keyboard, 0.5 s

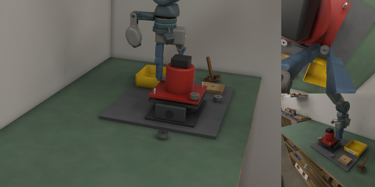R 79 402 1195, -1 100 0, -98 -1 19, 24. Camera 488, 1 36 93, 100 -4 0

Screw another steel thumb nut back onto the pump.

> a7 s7 q31 z15
